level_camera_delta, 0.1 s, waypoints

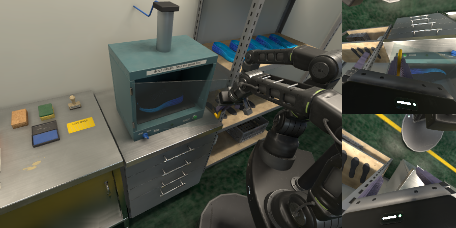R 431 633 877, 0 100 0, -26 0 -96, 110. L 276 550 687, -9 87 48, -98 0 -18, 12. Camera 740, 5 66 75, 100 -8 0

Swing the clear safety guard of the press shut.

R500500500500500500500 L489500555501496501496
